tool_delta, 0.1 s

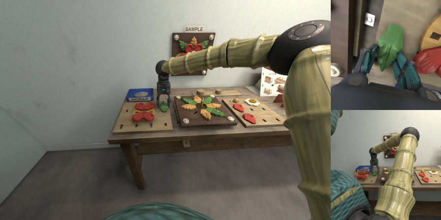R -11 413 619, 0 100 0, -100 0 -7, 52. Camera 405, 0 60 80, 100 0 0

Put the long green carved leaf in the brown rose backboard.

R500500495500500500483
